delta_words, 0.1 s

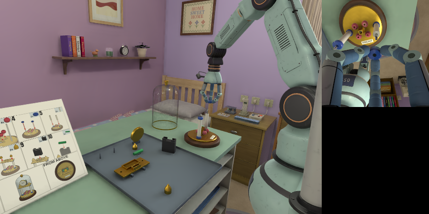R 267 237 997, -1 100 0, 97 1 25, 20, tips 0 -20 146, 16 9 146, -14 8 146. Base. Camera 1298, 1 27 96, 100 -3 0

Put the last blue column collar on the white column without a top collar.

R right 1 down 2 away 2 tipaway 1 close 15t500508497i490495495m510494494 B500500500
